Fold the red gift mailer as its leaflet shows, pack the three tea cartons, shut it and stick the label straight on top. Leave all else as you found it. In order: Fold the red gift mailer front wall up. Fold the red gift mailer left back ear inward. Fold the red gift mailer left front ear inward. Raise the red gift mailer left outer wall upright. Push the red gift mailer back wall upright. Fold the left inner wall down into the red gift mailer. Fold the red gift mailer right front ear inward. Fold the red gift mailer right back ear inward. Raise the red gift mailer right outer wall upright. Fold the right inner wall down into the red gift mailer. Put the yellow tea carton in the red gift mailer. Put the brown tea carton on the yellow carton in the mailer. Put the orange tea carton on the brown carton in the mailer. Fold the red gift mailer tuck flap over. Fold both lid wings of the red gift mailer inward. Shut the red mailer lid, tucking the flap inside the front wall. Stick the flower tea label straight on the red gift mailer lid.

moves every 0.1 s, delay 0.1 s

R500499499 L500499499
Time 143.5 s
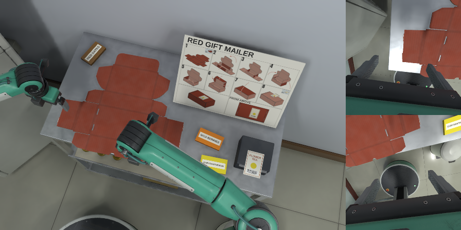C569 R480762311501600500595499469110e556718257 L395789367499600500595500470110e309744331

R500497499 L500497499
R500493499e500494501 L500493499e502494501
R500486499e500487501 L500486499e502487501
R500480498e500481501 L500479499e502480501
R500475498e499478501 L500474499e502477501
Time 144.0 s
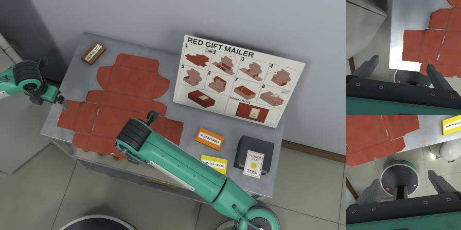C569 R480758311501600500595499469110e556716257 L395785367499600499595500470110e309741331

R500472499e499477501 L500471499e502476501
R500473499e499478501 L500473499e502478501
R500477499e499480501 L500478499e502480501
R500480499e499482501 L500481499e502482501
R500483499e500484502 L500483499e502484501
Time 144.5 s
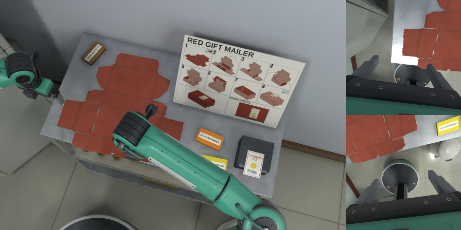C569 R480744311501600500595499469110e556702257 L395771367499600500595500470110e309727331

R500480499e500481502 L500479499e502481501
R500477499e500478501 L500476498e502478501
R500476498e499478501 L500475498e502477501
R500479498e500480501 L500479498e502480501
R500478499e500479501 L500478499e502479501
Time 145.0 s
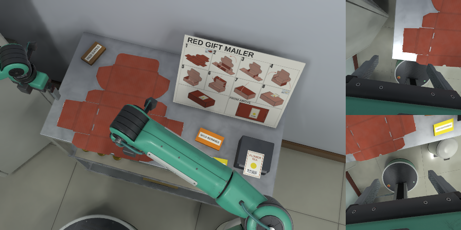C569 R480733311501600500595499469110e556691257 L395760366499600500595500470110e309716331

R500476499e499478501 L500477499e502478501
R500478499e499481501 L500478499e502479501
R500482499e500484502 L500482499e502483501
R500487499e501484502 L500486499e502484501
R500492499 L500492499e502490502
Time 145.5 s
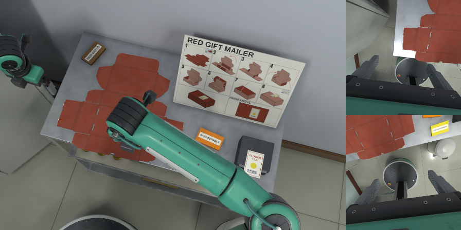C569 R480724311501600500595499469110e556682257 L395751367499600500595500470110e309708331

Le502496501
hold
hold
hold
R500499498
B503496500
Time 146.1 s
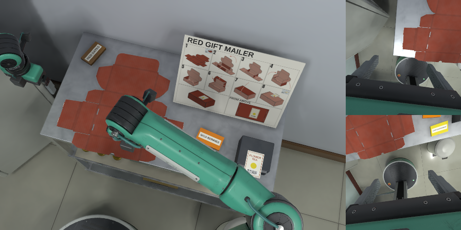C569 R480723311501600500595499469110e556679257 L395750367499600499595500470110e309705331

B511486500
B522474500
B530465500
B534460500
B532462500
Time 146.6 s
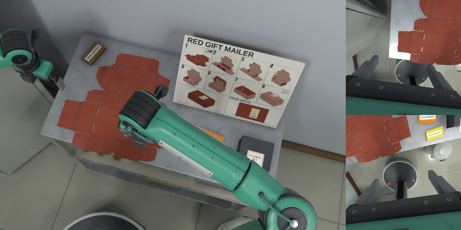C569 R494723316501600500595499469110e573680264 L409750372500600499595500470110e326705338

B526470500
B515482499
hold
hold
hold
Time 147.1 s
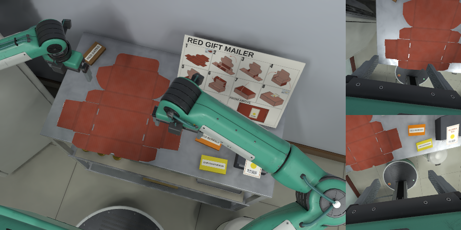C569 R508723321500600500595500469110e583679268 L423750377499600500595501470110e335705341

hold
hold
hold
hold
hold
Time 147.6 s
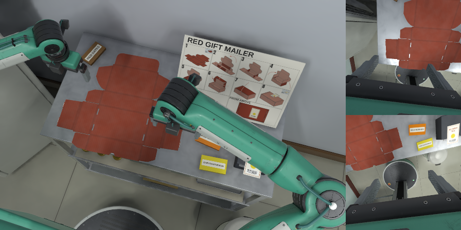C569 R507723322501600500595500469110e583679268 L422750378499600499595500470110e336705342

hold
hold
hold
L502500500500498500500
L505501503500494498500
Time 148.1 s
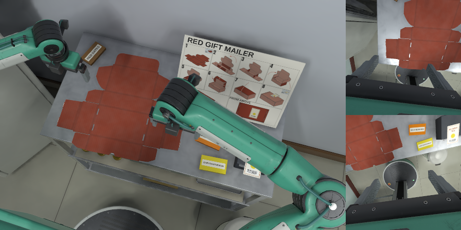C569 R507723321501600500595499469110e583679268 L422750377499600499595500470110e336705342

L510504508500487496500e508511504
L515507513499480494500e511520505
L520512517497473492500e515526506
L522515520495467490500e515527505
L523520522494462490500e517533504
